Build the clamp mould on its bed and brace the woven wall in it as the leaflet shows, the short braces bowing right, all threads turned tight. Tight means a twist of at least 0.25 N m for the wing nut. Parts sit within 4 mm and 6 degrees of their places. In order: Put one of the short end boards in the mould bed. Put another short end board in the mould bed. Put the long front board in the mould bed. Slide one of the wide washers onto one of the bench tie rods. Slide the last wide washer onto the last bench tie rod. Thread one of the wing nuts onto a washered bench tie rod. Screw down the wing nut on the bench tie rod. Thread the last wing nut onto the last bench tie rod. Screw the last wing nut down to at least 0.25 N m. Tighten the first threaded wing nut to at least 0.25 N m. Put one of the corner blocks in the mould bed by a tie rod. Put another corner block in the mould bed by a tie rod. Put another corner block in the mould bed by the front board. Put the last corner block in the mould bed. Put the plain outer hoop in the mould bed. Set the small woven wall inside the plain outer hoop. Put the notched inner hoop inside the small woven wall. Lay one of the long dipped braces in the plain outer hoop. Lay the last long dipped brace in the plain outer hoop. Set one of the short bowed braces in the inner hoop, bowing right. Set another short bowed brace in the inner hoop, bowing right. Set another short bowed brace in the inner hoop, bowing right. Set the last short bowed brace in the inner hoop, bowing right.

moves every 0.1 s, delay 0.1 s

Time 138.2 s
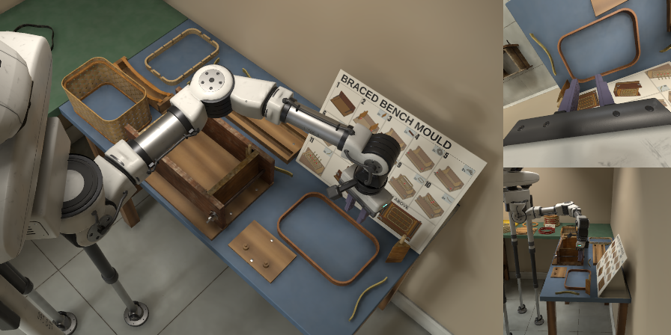C557 R561770388495600497439499579029e482709425

R557506485502492497500e538511445
R548511488502494498500
R530516494502496498500
R513519498
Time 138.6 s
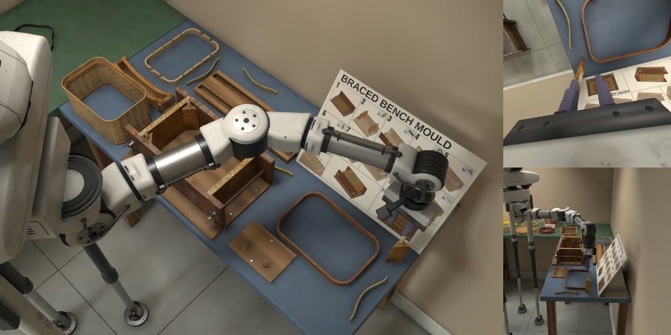C557 R585773381498600499430499571029e499713402

R504512502
R501505502
hold
hold
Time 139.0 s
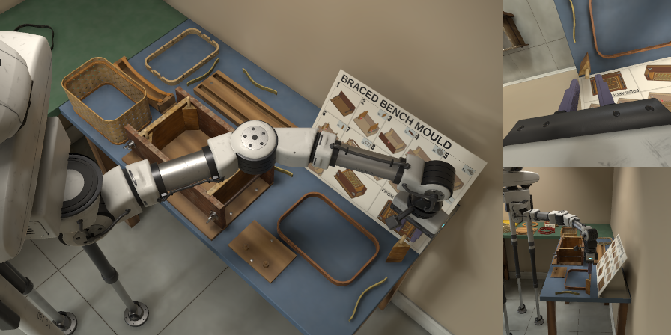C557 R589778380499600501429499570029e501717398

hold
hold
R500500501
hold
R500500501
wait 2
R500509500
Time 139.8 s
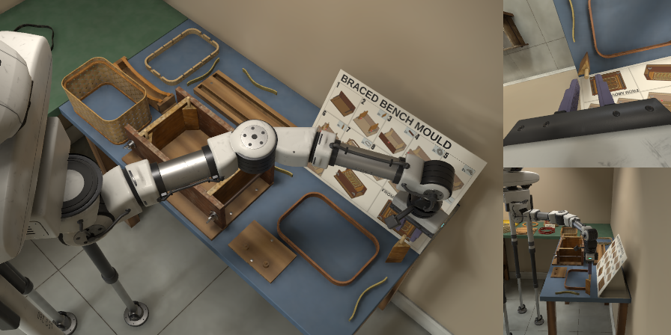C557 R589778381500600501429499570029e501717398

R499519500
R499521500499499500500
R500515500
R501507500
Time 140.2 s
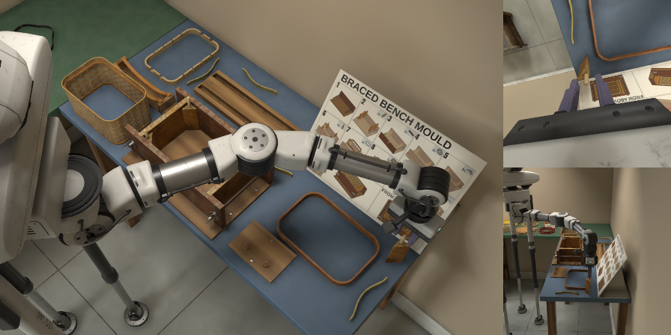C557 R588785381500600500428500570029e501720399

hold
R500501500
R499501500500500500470
hold
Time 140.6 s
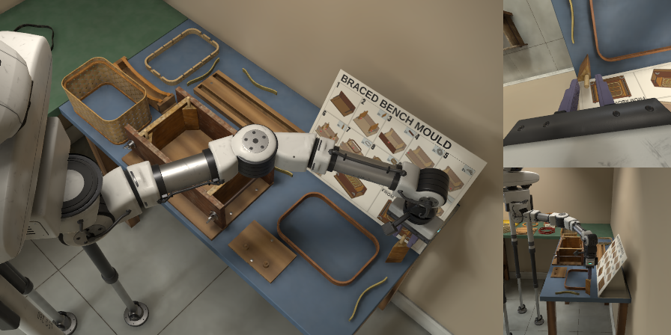C557 R589786381500600500428500570029e501721399

hold
hold
hold
hold
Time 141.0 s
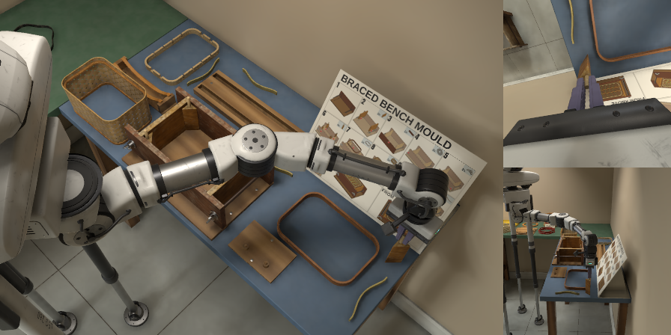C557 R588786381500600500428500570008e500721399

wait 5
R501500499
hold
hold
hold
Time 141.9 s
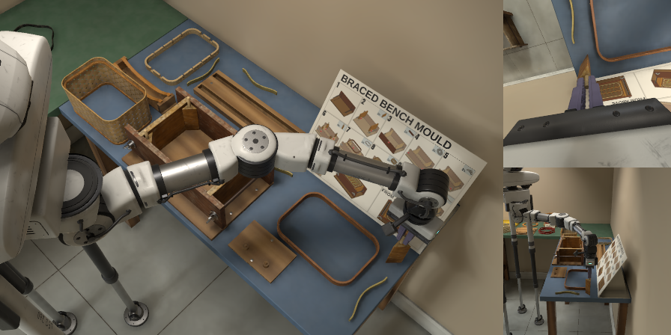C557 R589786380500600500428500570007e501721398

R499489500
R499476500e499484501
R499462501500497500500
R496454502500492500500
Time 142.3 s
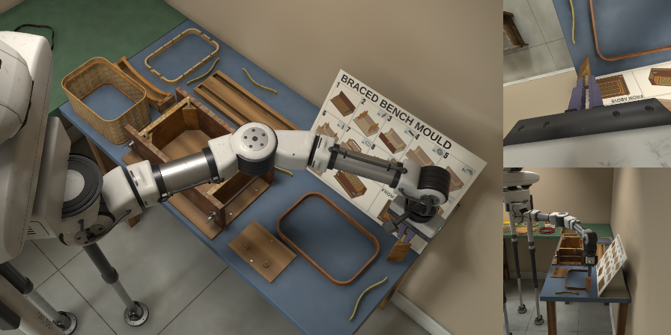C557 R588781381500600500428500570007e500719399

R483451506500482500500
R468454510500472500500e477467537
R454466516500464500500e465468549
R444480519499460501500e459475552
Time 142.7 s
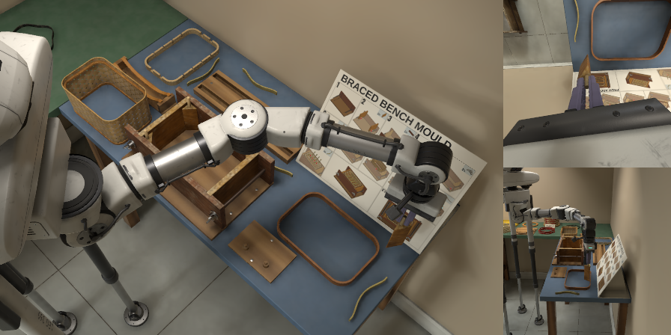C557 R579760384501600500410500544007e491703413

R441491520499457501500e455480549
R442495519499456501500e453480542
R444496518499455501500e454482535
R445496517499455501500e455493533
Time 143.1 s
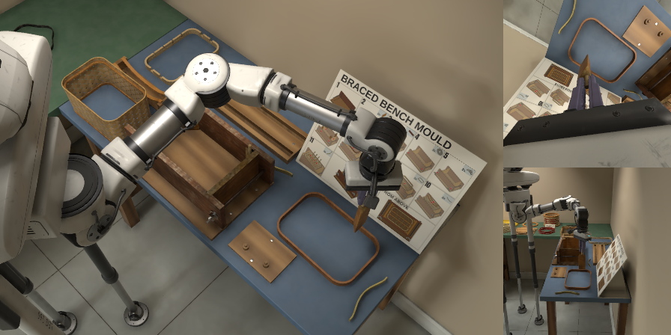C557 R558756391501600500400501492007e476697428

R448497517499455501500e454497530
R449497517499455501500e455504528
R449496517499455501500e453501524
R449496517499455501500e450496520
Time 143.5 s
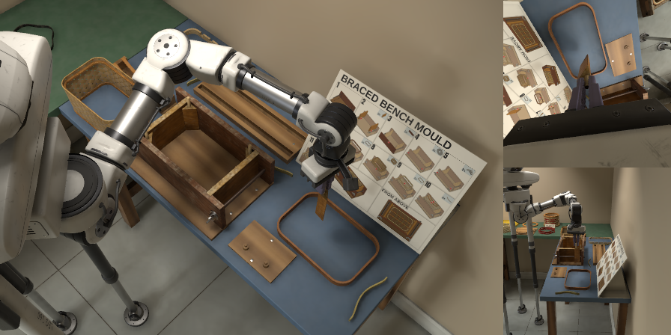C557 R536755397501600500426501433007e456695440

R448497517500455501500e450502518
R447496517500455501500
R446496518499455501500
R443496518499455500500e439502508
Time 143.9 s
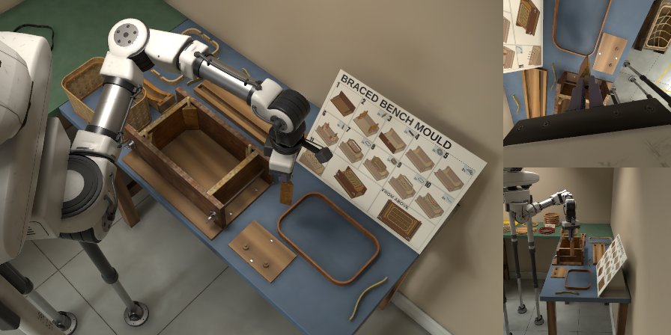C557 R514753404501600501481501402007e435694448

R441496519500456500500e434505505
R440496520500458501500e430500498
R440496520499462501500e428495489
R443498519499468500500e430497483
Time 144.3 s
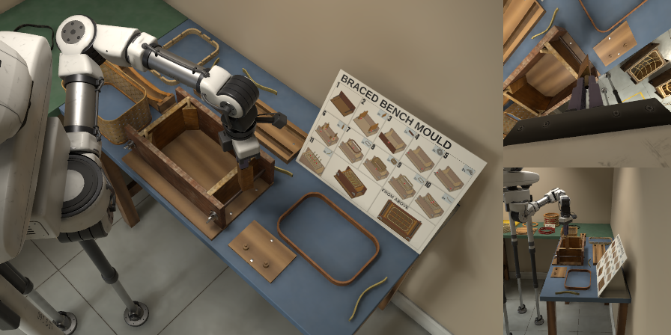C557 R490751412501600501543500410007e407694449

R456504514499477500500e446501484
R471508509500486501500
R486507505500493501500
hold
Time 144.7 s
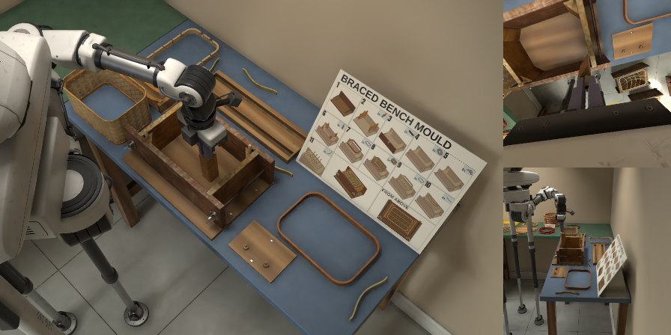C557 R470753418500600501572500431007e383694442

hold
hold
R501511497
R501522495
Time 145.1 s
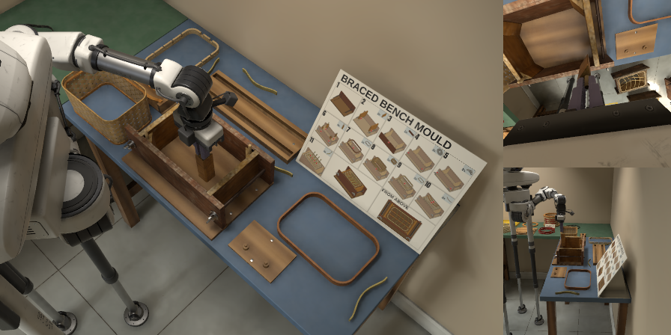C557 R470753418500600501573500432007e383694442

R501530494
R501534496
R500539497e505514506
R500542498e505515506
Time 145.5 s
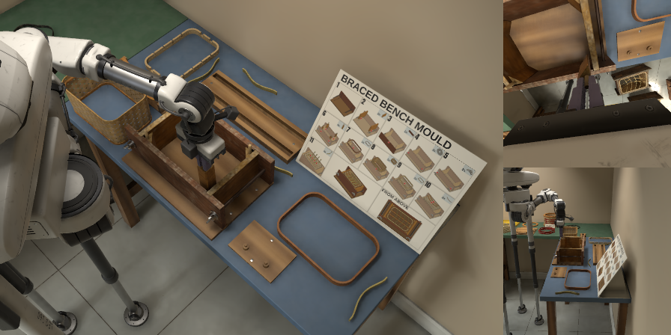C557 R470764416500600501573500432007e385699445

R500535498e506513505
R500525498
R500516496
R500511494499500500500
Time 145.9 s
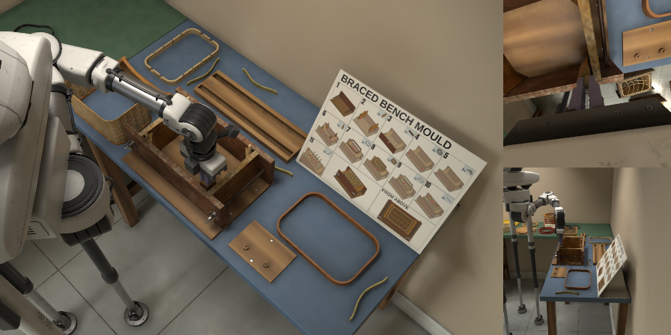C557 R470779416500600501573500432007e387705447

R500507496
R500505499
hold
hold
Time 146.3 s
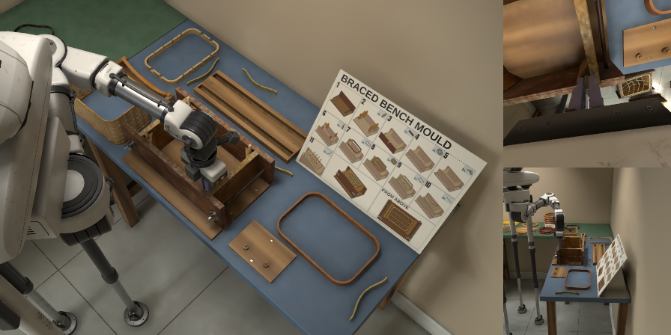C557 R470783414500600500573500431007e388707448

hold
R500500500500500500522
hold
hold
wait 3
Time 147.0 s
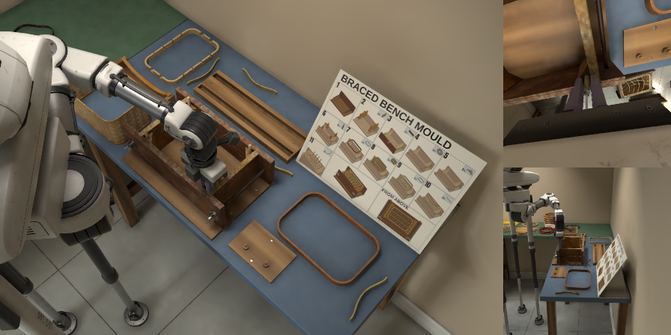C557 R470783414500600500573500431021e388707448

hold
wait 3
R500490500
R502480499500500500496
R510475499500503500500
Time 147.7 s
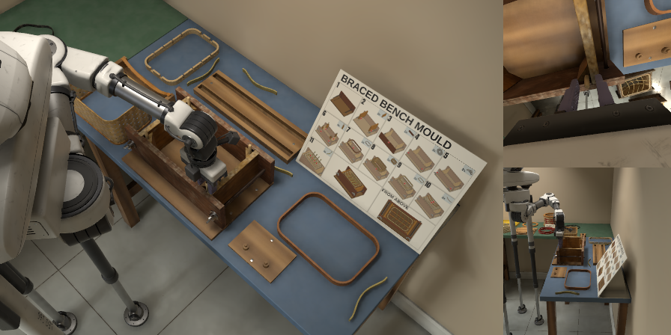C557 R470782414500600500573500431029e388706448

R523478499500507500500
R540488498500513500500e544494510
R554499496500519500500e560500512
R560506495500524500500e566507510
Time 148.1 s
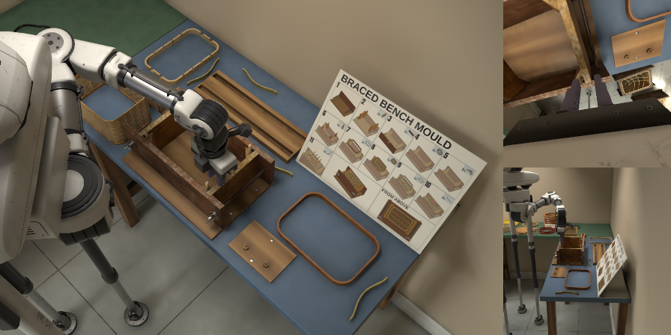C557 R479773414500600500566500425025e398703450

R561508495500527500500e565510505
R560507496500529499500e561512500
R560507496501531499500e559513496
R560508496501532499500e557512492
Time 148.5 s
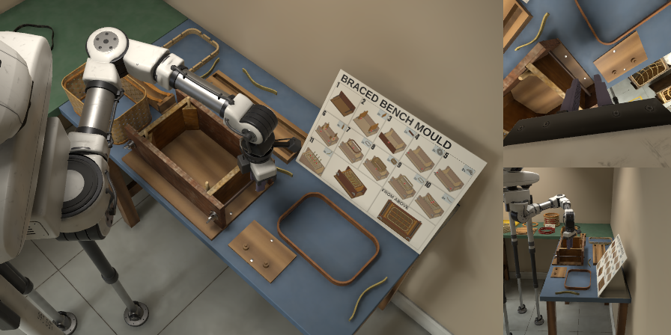C557 R505776412500600499533500406025e425707452

R561508496500533500500e556512488
R561508496500533499500e555514484
R561508496501533499500e552514481
R560510496501531499500e551513477
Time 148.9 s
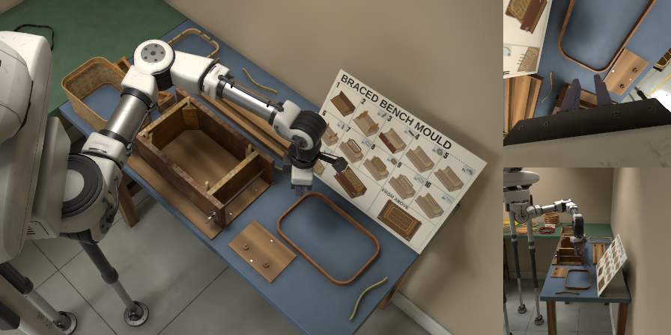C557 R530779410499600499486499401025e449712448

R558515496500530499500e549514474
R551527498500527499500e541519475
R542539499501524499500e535524476
R527544499501519499500
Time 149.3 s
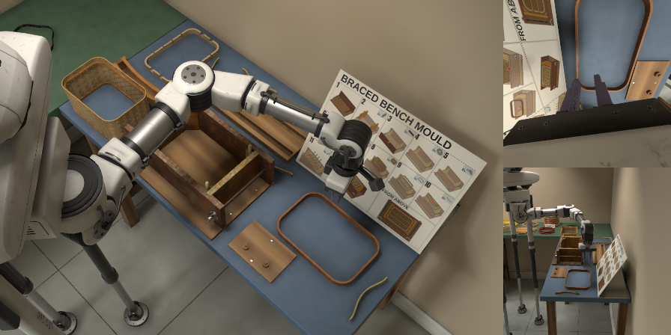C557 R554785409499600500446499416025e470718437

R514542500501514499500
R505535501500508499500
R501525501500504499500
R500514500e501504499
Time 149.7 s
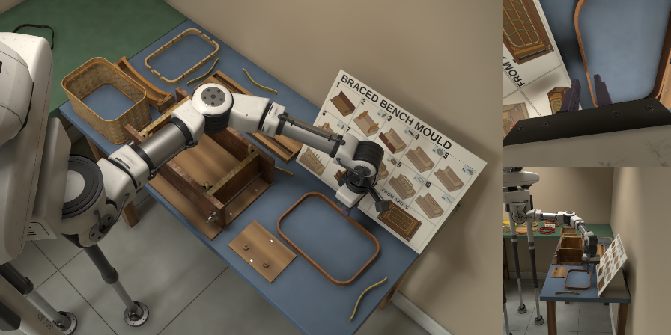C557 R562802408499600500429500429025e477729432

hold
R500500501
hold
hold
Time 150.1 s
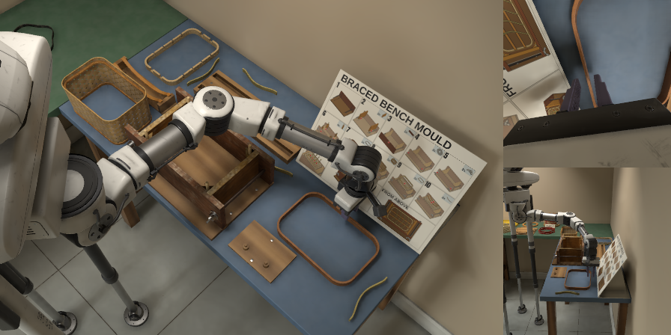C557 R562806408500600500429500430025e477730432

hold
R500506500
R499512499
R499514499
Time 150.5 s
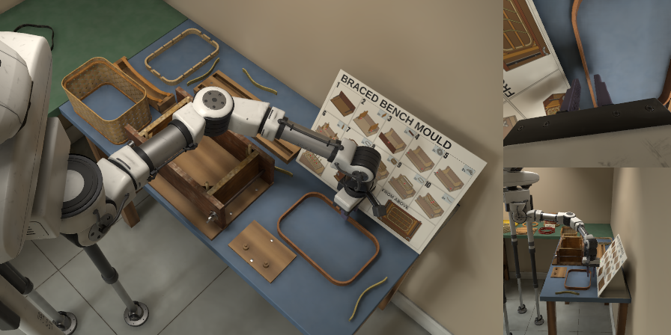C557 R562807409500600500429500430025e477730432

R500511500
R500506500
R500502500
hold
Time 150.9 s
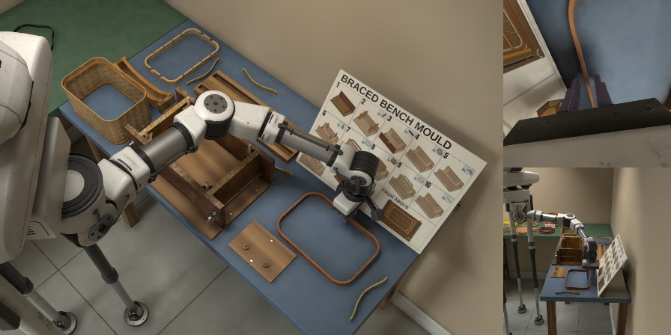C557 R562811408500600500429500430025e477733431

R500500500500499500474
R500500500
hold
hold
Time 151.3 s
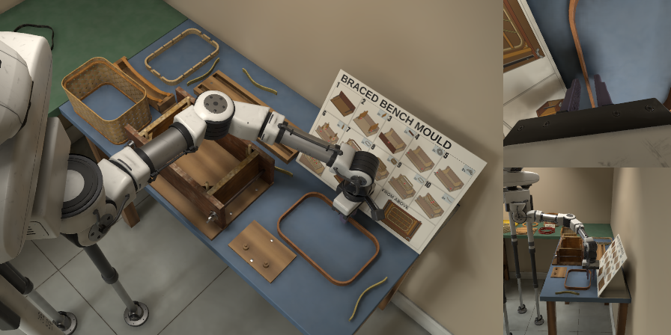C557 R562811408500600500429500429025e477733431

hold
hold
hold
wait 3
R500490500
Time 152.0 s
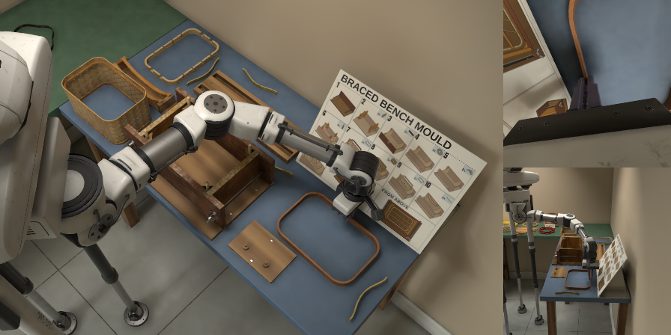C557 R562811408500600500429500429004e477733431

R500478500
R500464500e497479504
R499455500e497473504
R497446502
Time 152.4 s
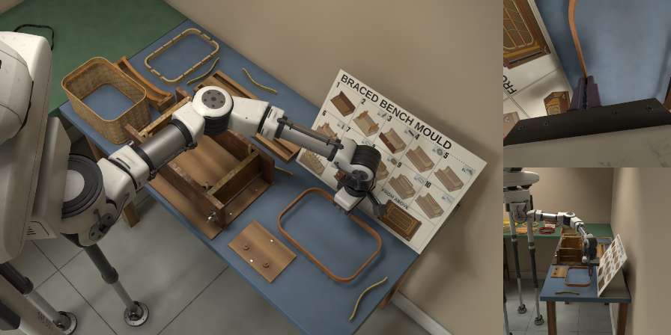C557 R562803409500600500429500429004e476728432

R493441505
R486441509e485470510
R479445513e478469513
R467459521e466477520
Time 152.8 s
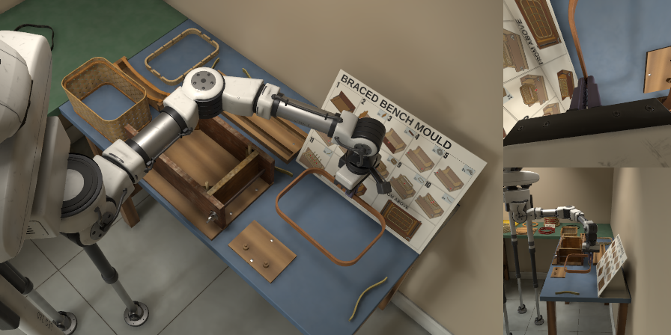C557 R559779410500600501429501429004e472716435

R457473528500499501500e457483524
R450488533e449491526
R447497534e447497524
R447501535e444499521
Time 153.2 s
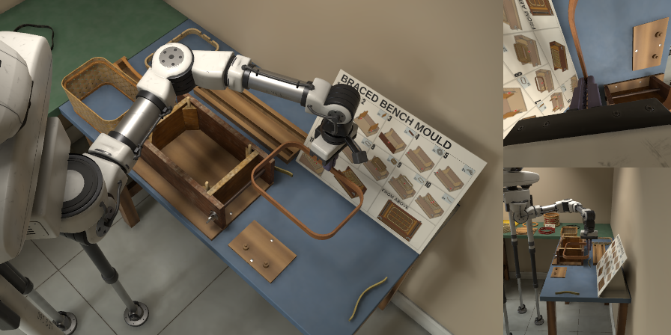C557 R542766421500600501430501429004e455708445

R447501535500499500500e443500517
R447500535e442501513
R447500535e442502509
R447500535499499501500e444502505
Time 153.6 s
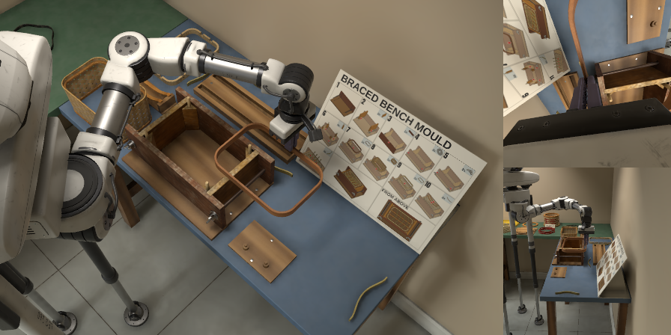C557 R519766435501600501430501428004e431708452

R447501534e443502501
R447501534e446501497
R447501534e449503494
R449503533e450502491
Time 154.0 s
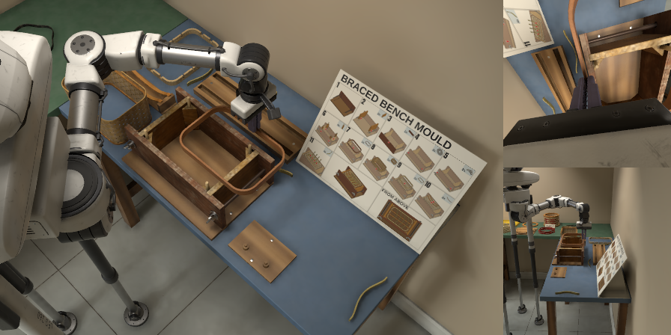C557 R497767450500600500431500428004e407709453

R453507530
R467512523
R481515513
R492512505
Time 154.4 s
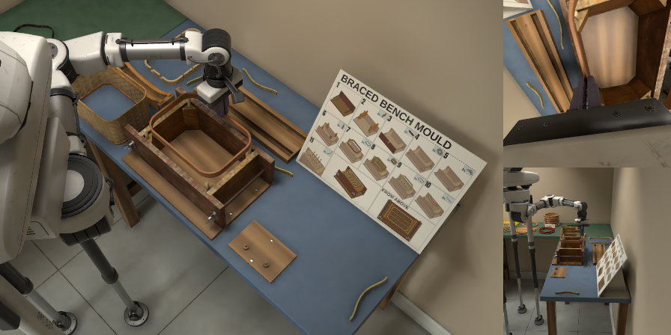C557 R478769462500600500431500428004e389711449

hold
hold
hold
R501506501
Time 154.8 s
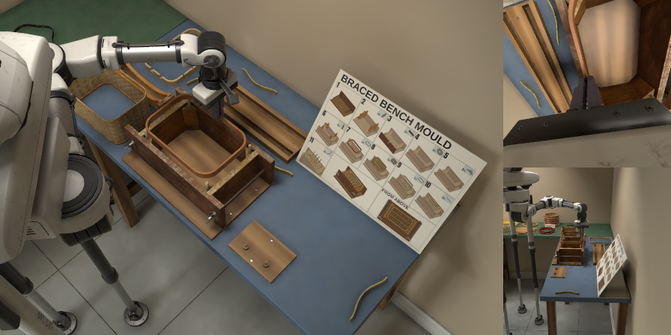C557 R476772463500600500431500428004e387713448

R501512501
R501517500
R501518500
R500515500e503504501
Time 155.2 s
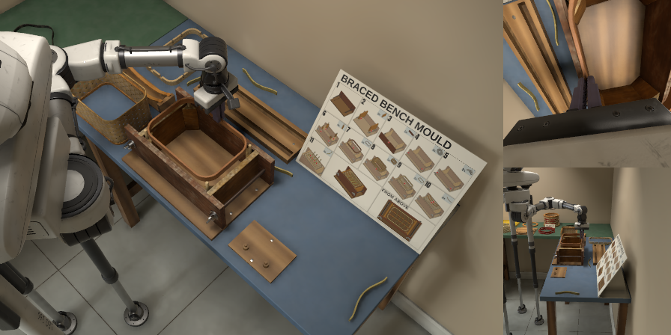C557 R476778463500600500431500428004e387716449

R500511500500499501500
R500509500
R500509500500500500500
hold
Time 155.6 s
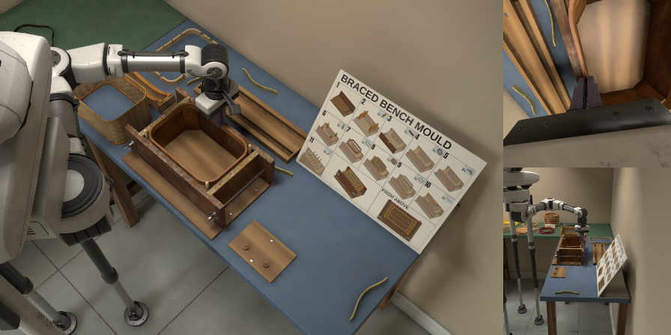C557 R476783463499600500432500427004e388718449

hold
hold
R500500500500500500516
hold
hold
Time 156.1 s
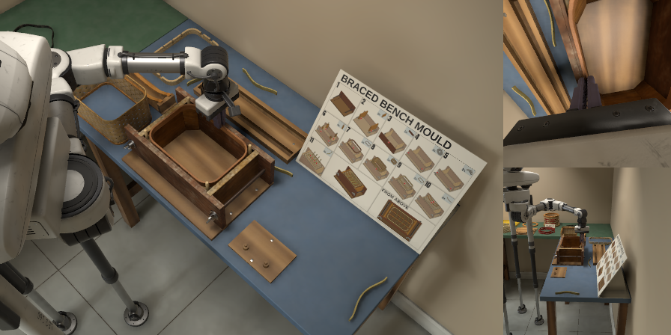C557 R476783463499600500431500427004e388718449

hold
hold
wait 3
R500489500
R500479500
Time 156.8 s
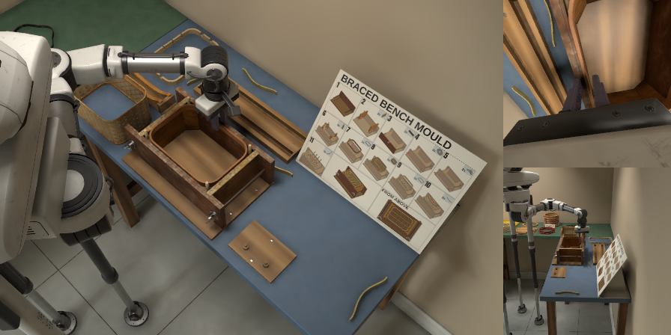C557 R476783463499600500431500427020e388718449

R500474500
R500476500
R500485500e500490499
R500494500
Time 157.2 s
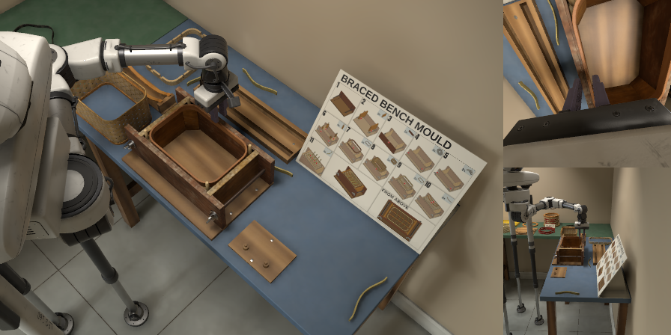C557 R476774463499600500431500427020e388714449

hold
hold
B500500501
B500500508
B499500520
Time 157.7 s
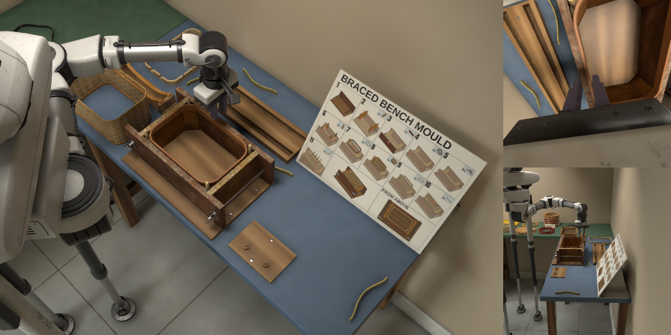C557 R476772463499600500432500427020e388713449

B499500534
B499499547
B498499558
B498499567
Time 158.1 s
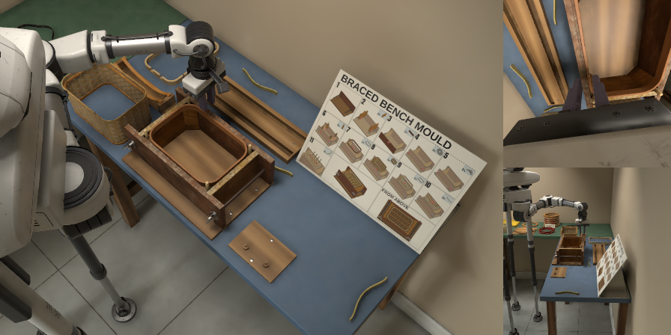C557 R466772473499600500438500421020e379713451

B498499572
B498498574
B498499572
B498499567
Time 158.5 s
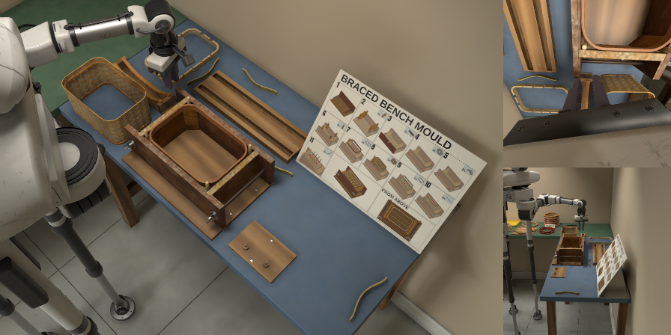C557 R439772492499600500456500410020e359713453

B498499560
B498499551
B499499539
B500500524
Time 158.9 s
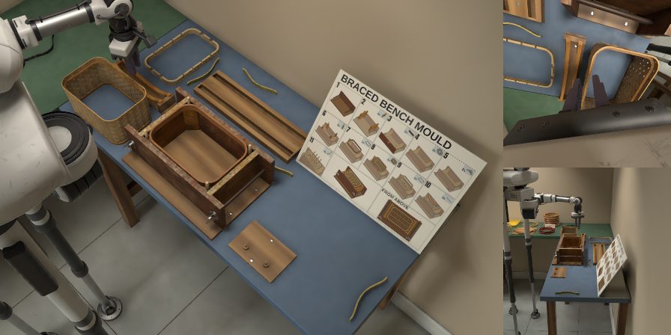C557 R413772504500600500473500404020e341713451

B500500510
hold
hold
hold
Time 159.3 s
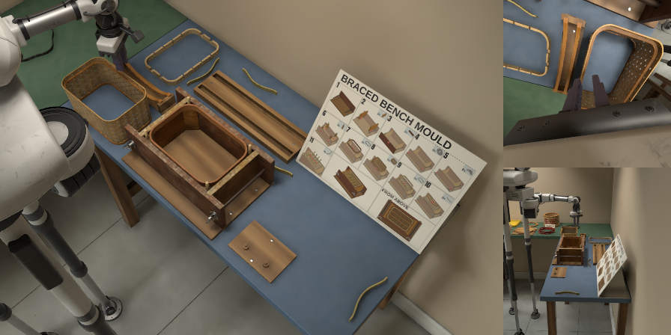C557 R406772507500600500477500403020e337713450

hold
R494497507500507500506
R488495514499514500500
R483499520499521501500
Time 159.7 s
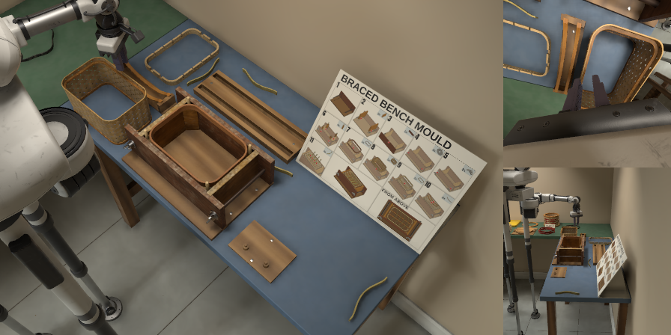C557 R406772508499600500473500404020e337713450

R481505523499526501500e503504504
R482512521499526501500e503505504
R485516517499521501500
R491518511499513500500
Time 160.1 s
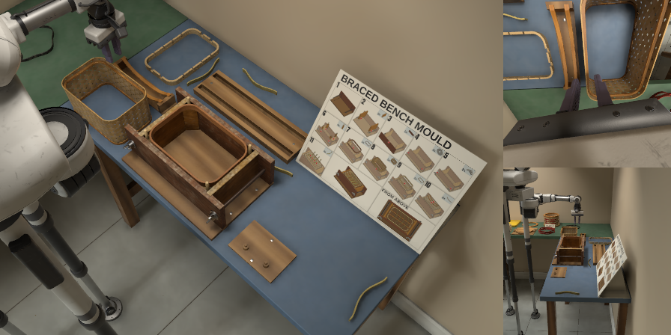C557 R398774516498600498443497418026e338714451

R496518505500506500500
R499512501
hold
hold
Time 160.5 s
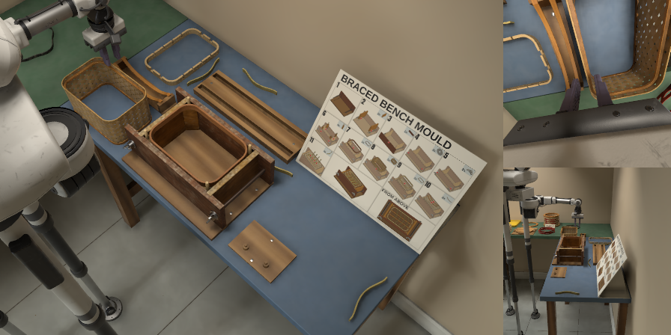C557 R396780519497600497433496426026e338719452

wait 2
R501507499
R502513499
R501514500
R500511500
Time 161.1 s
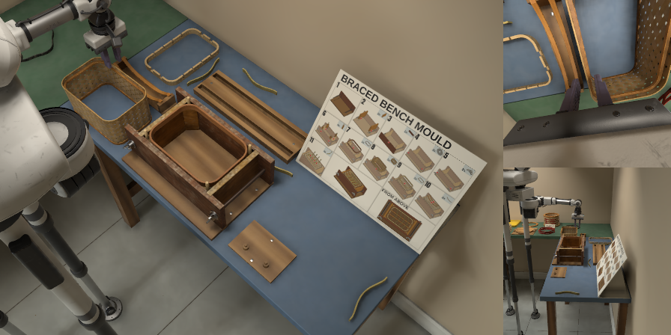C557 R396783519497600498433497426026e338720452

R500506500
hold
R500500500
R500500500500500500474
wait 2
